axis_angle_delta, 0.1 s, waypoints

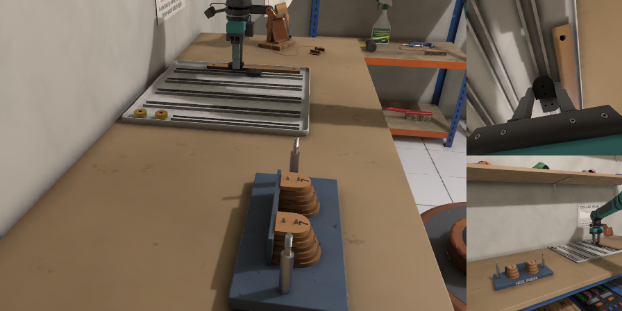R 801 -249 844, 0 0 -100, 2 -100 0, 40. Camera 589 957 1213, 16 -86 -48, -98 -18 1

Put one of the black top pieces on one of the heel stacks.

position: -1.5 5.7 6.9; rotation: 0.00 0.00 1.00 13.3; gripper: 3.4
